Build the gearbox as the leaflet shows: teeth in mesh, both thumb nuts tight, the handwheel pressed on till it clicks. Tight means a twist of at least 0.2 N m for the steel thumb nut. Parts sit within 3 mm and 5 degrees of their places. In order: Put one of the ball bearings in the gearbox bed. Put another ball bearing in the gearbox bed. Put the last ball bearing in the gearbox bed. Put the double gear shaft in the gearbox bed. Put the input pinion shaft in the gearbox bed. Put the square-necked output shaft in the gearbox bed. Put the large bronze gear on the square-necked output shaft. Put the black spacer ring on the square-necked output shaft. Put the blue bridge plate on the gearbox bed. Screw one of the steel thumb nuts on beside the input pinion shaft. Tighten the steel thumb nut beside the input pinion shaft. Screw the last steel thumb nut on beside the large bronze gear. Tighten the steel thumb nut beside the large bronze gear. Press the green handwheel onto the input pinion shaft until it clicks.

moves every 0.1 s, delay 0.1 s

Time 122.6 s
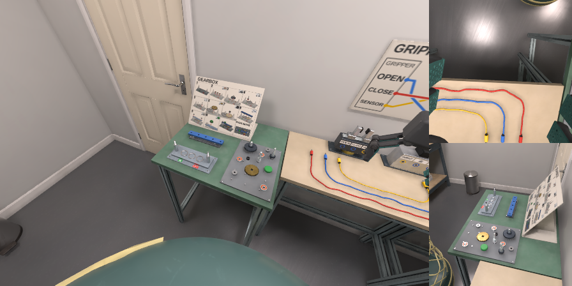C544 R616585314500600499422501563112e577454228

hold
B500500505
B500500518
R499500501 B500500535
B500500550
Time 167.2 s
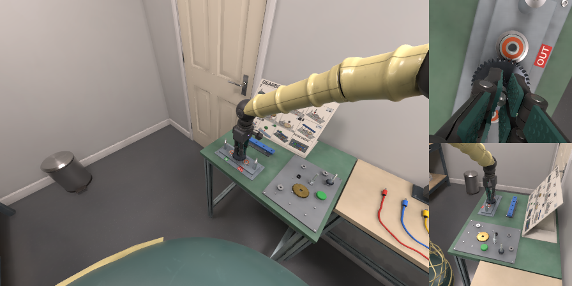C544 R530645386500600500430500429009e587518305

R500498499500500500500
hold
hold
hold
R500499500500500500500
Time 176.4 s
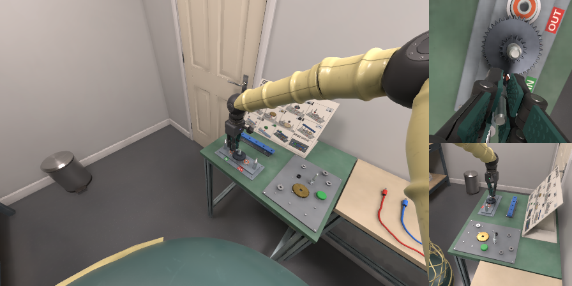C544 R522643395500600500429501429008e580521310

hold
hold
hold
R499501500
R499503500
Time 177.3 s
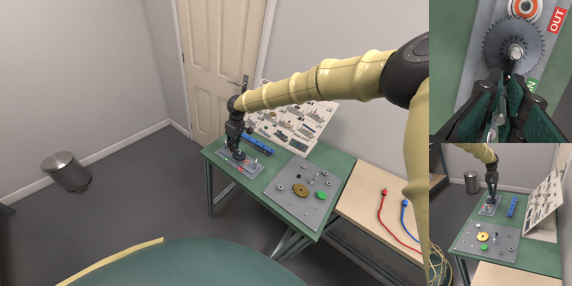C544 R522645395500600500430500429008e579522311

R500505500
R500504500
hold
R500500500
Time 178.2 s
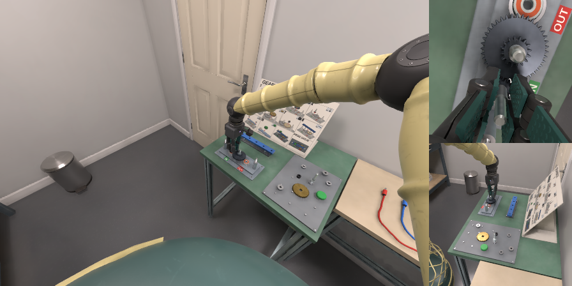C544 R522647395500600500430500429033e579524311

hold
R500496499
R500490499
R500479500
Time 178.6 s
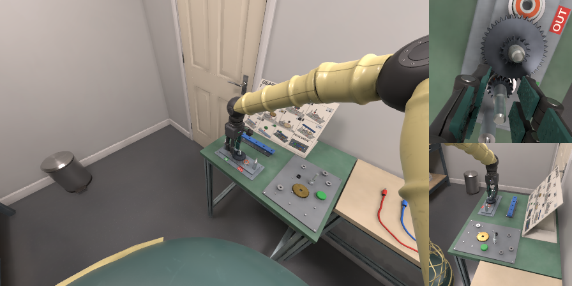C544 R522645395500600500430500429032e580523310

R500466500e503484491
R502460498e507481488
R508463495e510481486
R519472490e517482484
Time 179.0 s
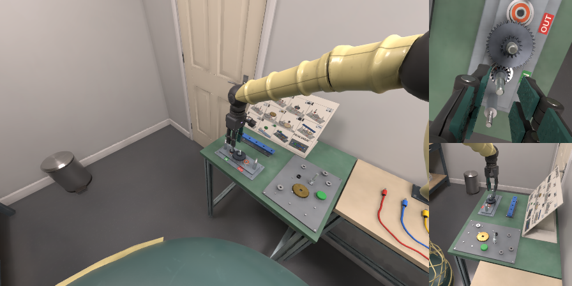C544 R523630394500600501430501429032e582515306

R534482483499498500500e527483479
R544490478499497500500e535487476
R548497476500497500500e538491475
R548501476500497500500e537493475
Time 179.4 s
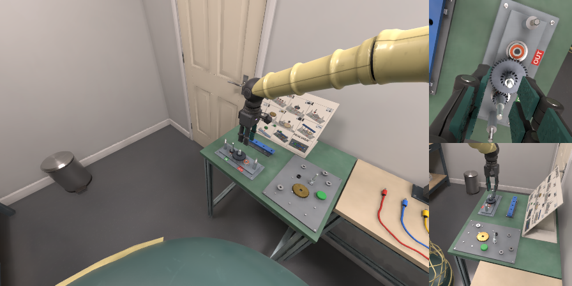C544 R540625385500600501432501426032e596508295

R547503476499497500500e535495476
R547504476499497500500e534496475
R548504476e534497474
R548504476500498499500e533499473
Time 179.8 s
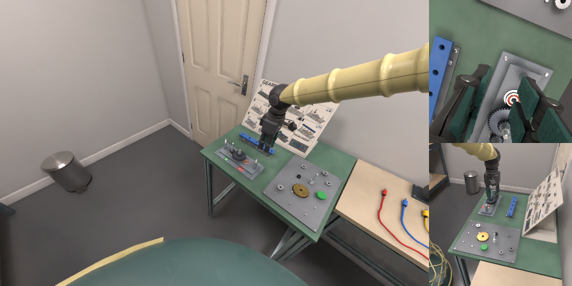C544 R561627375500600500435500424032e611507284

R548504476500497499500
R547504476499497500500
R547503476499497500500e531501470
R547504475500497499500e530503470
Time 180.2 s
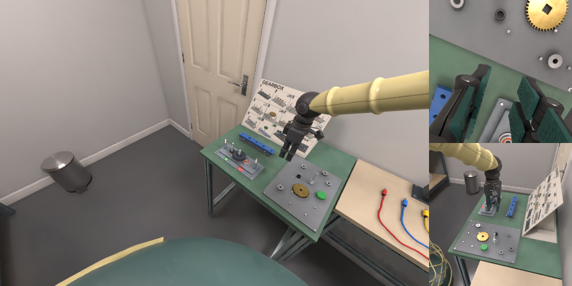C544 R581628364500600500439500421032e625507271

R548505476500497499500e528504469
R544506478e525505472
R539510481499498500500e521507478
R528512486e515507486
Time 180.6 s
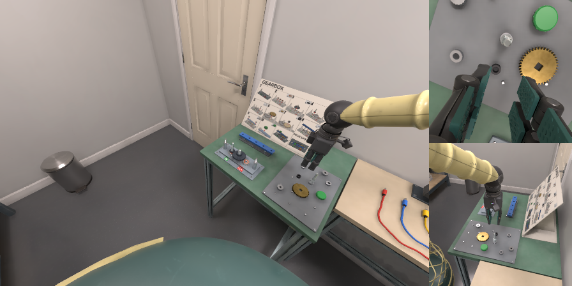C544 R601631354500600500442500419032e637509259

R516513492e508506494
R506509497e503504500
R501506499e501503502
R499503500
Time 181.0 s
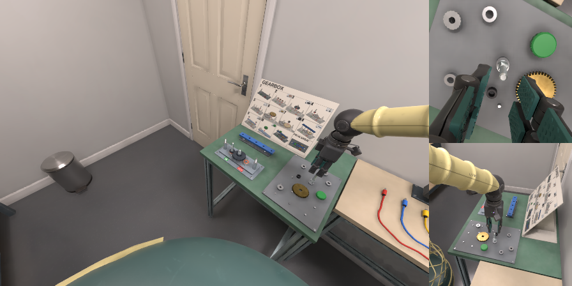C544 R605636352500600500442500418032e639511257

R499502500
hold
hold
hold
R499503500500498500500
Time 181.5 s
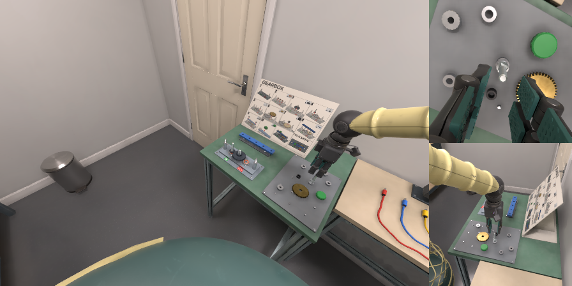C544 R605636352500600500442500418032e639511258

R499508501500496500500
R499515501
R500518500500499500500
R500515500
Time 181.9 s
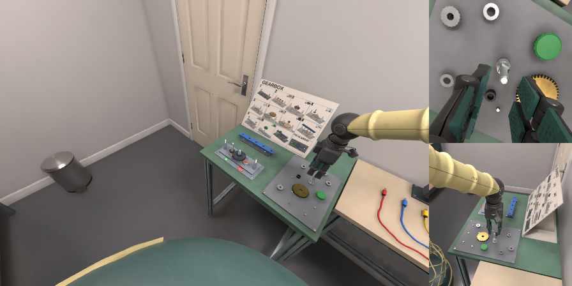C544 R605641352500600500445500416032e639514260

R500509500
hold
hold
hold
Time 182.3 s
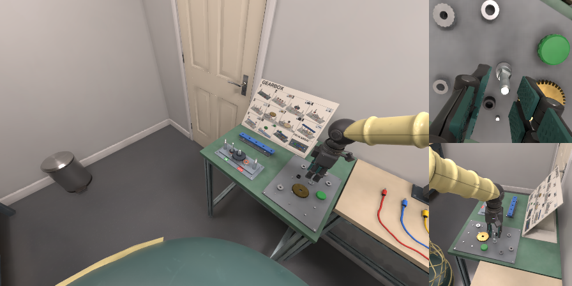C544 R605644352500600500445500416032e639515261

hold
R499500500500500499468
hold
R499500500500500500500
R500500500
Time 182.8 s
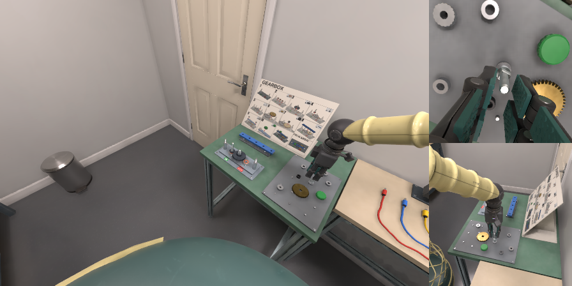C544 R605644352501600500445500416009e639515261

R500499500
R500493500e502500496
R498486501
R490476504500501500500
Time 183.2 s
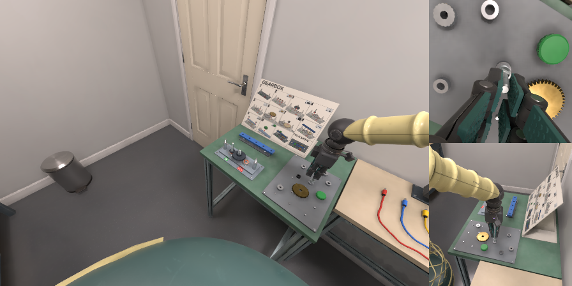C544 R605642352500600500445500416008e639514260

R480469508500502500500
R467470513500504500500e482483509
R458476517500505500500e477487518
R455482519500505500500e473488523
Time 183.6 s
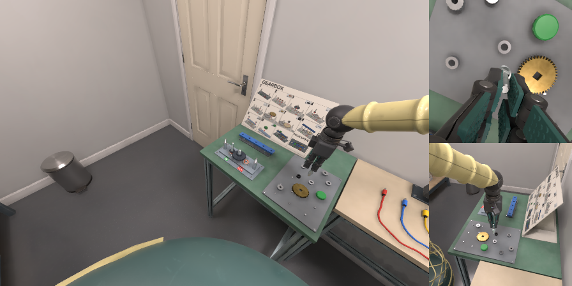C544 R594630357500600500442500419008e632507264

R453486520500505500500e472491525
R451489519500505500500
R451491520500505501500
R451493520500505501500e469497526
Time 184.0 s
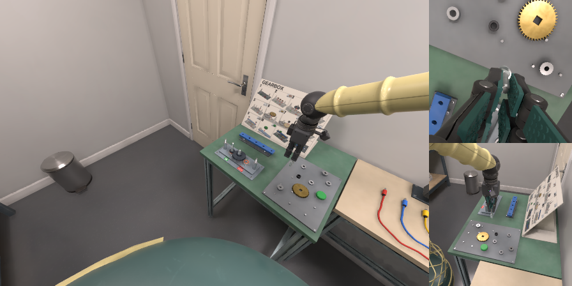C544 R574625365501600500436500423008e618503275

R451495520500505500500e468499526
R451498520500505500500e467500526
R451500520501505500500e466501526
R453507519501505500500
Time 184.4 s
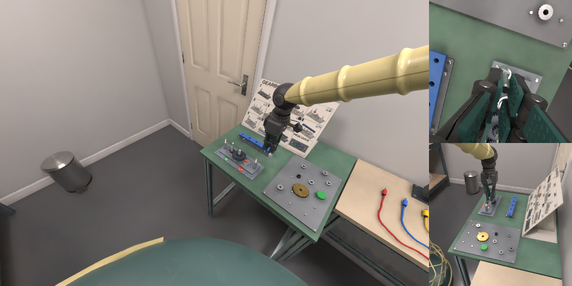C544 R553623374501600499430500429008e603503287

R456514518500504501500
R468523513500503501500
R483529507
R494524502501501500500e496513511
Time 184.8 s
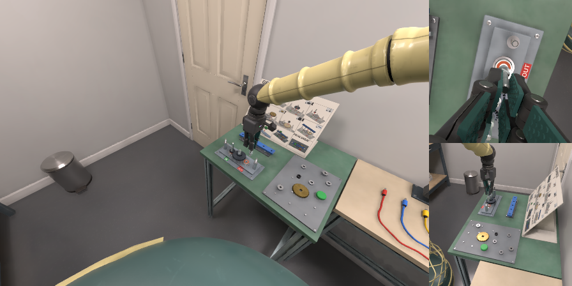C544 R537631381501600499426500433008e592508297

R499516500e500509506
R501509499
R501505500
R500502500
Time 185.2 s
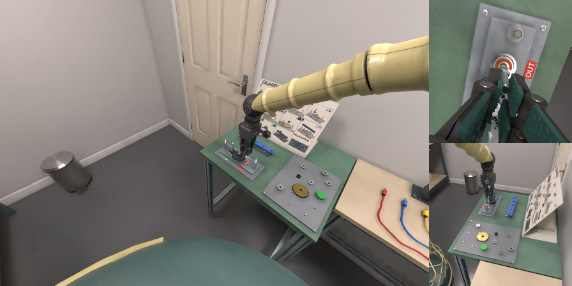C544 R536637381501600500426500433008e592511299

hold
hold
hold
R500501500
R500503499
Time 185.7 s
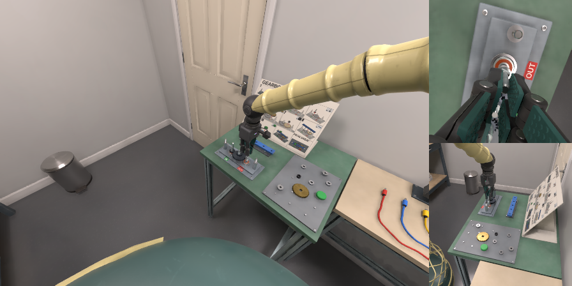C544 R536638381501600500426500433008e592511299

R500504499500501500500
R500505500
R500505500
R500505500
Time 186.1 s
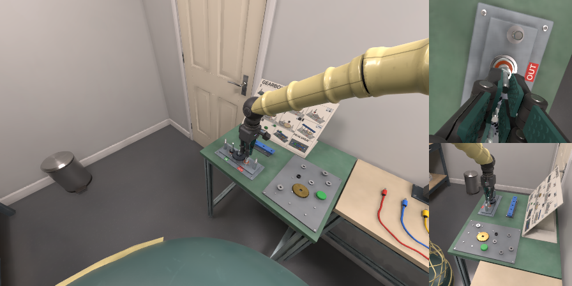C544 R536640381500600500425500434008e591512300

R500505500
hold
hold
hold
